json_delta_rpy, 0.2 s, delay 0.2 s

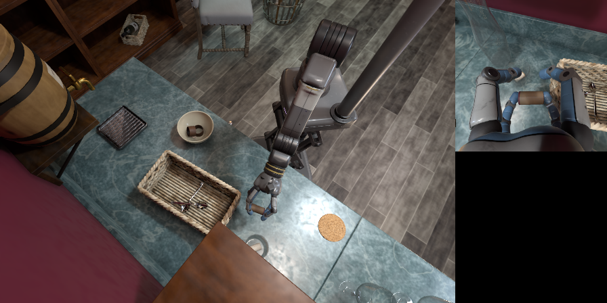R 311 478 184, 41 73 -55, 47 -69 -56, 52, tips 0 -29 121, 26 0 120, 0 37 123, -37 0 123. Camera 415 610 942, -4 -41 -91, -99 10 0

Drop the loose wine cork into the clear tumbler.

{"arm": {"position": {"x": 5.1, "y": 35.3, "z": -15.0}, "rotation": {"roll": -0.4, "pitch": 0.9, "yaw": -0.2}, "grip": 0.30}}
